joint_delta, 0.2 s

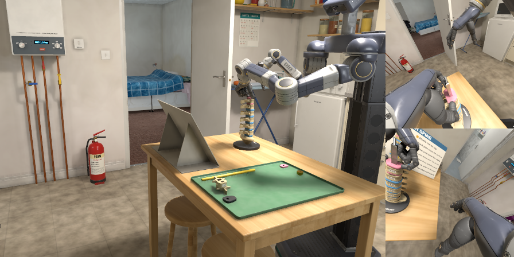R joints 101 60 -56 117 73 -95 0, 351 -422 1038, 0 0 -100, 100 0 0, 96, tips 15 -12 123, 21 106 124, 4 106 125, -13 107 122, -28 104 102. L joints -6 73 -63 61 94 -72 -8, 424 -201 1012, -44 -13 -89, -26 97 -2, 22, tips 17 -21 107, 17 -71 108, 6 -45 63, -10 -43 56, -22 -42 51. Torso joints 583. Base. Camera 822 1497 1275, -5 -97 -25, -100 5 1

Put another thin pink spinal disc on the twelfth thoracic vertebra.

R499500500499500500500500 L499500500498500499499485t500492501i500506503m500500500r500501501l500500500 B500500500
